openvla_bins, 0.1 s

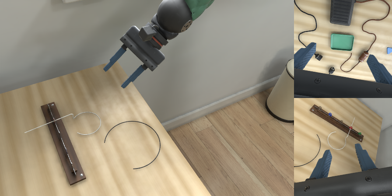R -77 -59 708, -70 68 21, -71 -68 -16, 51. L 2 341 213, -6 67 74, -40 -69 60, 110. Camera 1416, 7 -67 -74

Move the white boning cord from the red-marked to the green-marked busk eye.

127 129 129 125 129 131 118 128 128 128 128 128 128 255
